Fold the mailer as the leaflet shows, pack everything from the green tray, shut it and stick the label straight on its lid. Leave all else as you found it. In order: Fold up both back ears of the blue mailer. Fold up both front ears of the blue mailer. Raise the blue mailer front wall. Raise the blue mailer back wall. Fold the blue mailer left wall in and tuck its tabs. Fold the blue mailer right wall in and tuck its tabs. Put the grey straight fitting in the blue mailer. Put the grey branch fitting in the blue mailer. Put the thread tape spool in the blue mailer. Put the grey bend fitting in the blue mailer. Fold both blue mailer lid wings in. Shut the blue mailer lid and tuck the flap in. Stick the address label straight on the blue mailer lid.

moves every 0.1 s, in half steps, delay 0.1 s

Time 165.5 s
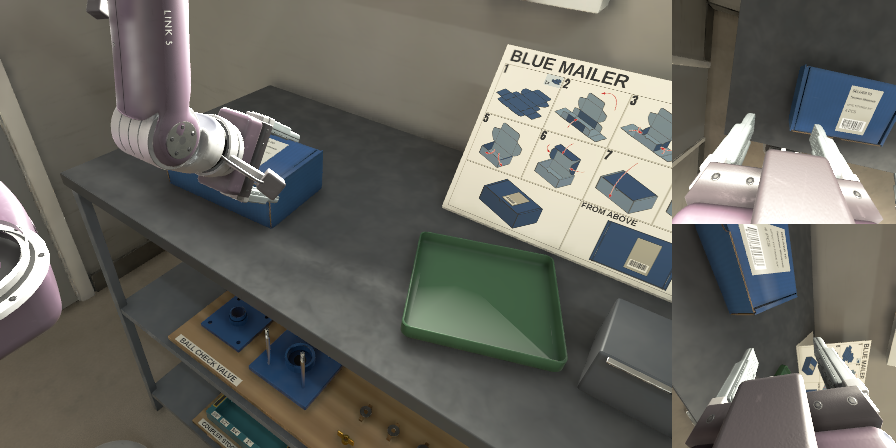C538 R490585395544557569530418549080e466483355 L433575455507599512585501447080e394474407

L498498499
hold
hold
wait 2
L501498498
hold
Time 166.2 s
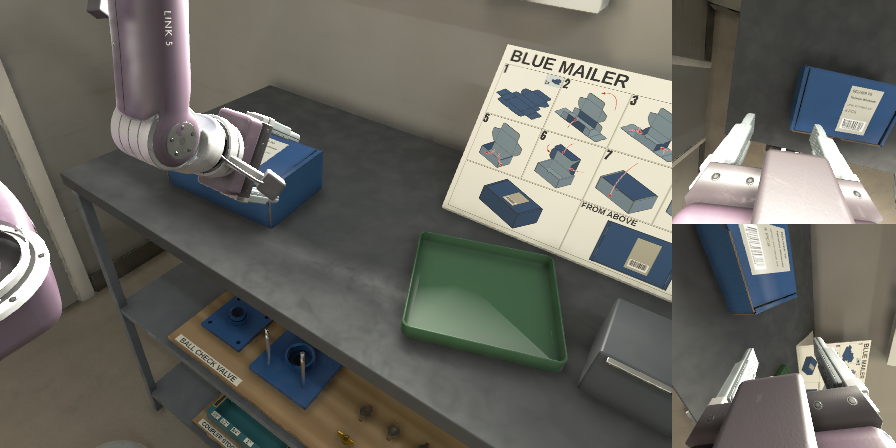C538 R490585395544557569530418549080e466483356 L433575455507599512585501447080e394474407

hold
hold
hold
hold
hold
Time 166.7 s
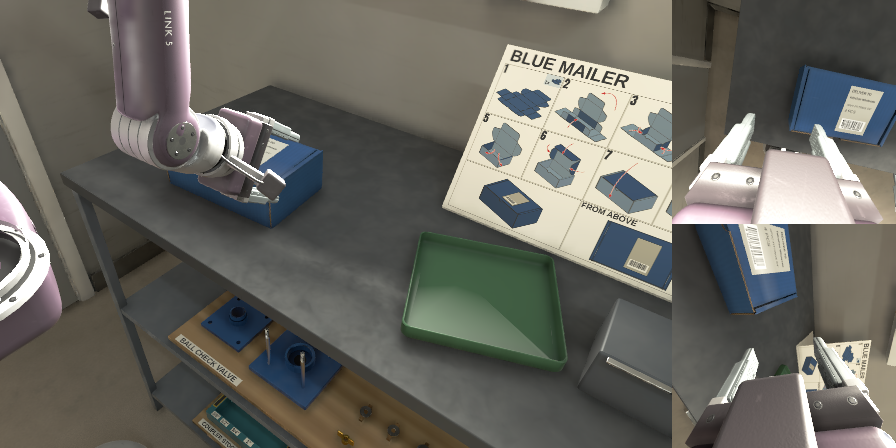C538 R490585395544557569530418549080e466483356 L434575455507599512585501447080e394475407

hold
hold
hold
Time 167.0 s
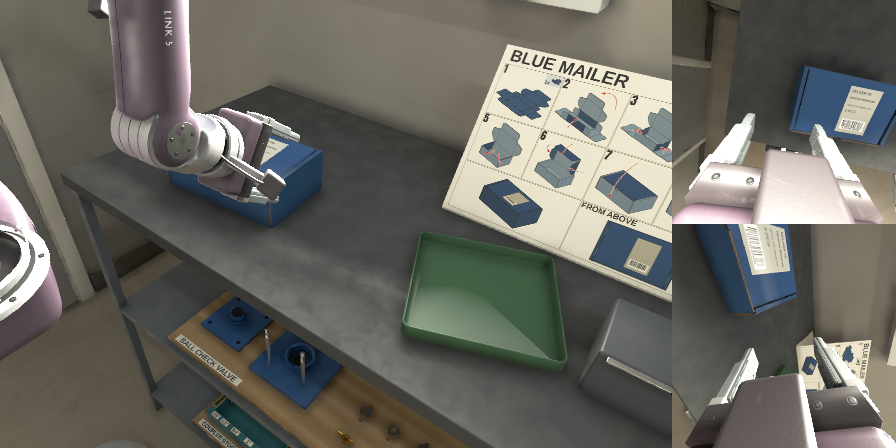C538 R490585395544557569530418549080e466483356 L434575455507599512585501447080e394475407

hold
hold
hold
hold
hold
hold
hold
hold
L499498498
done
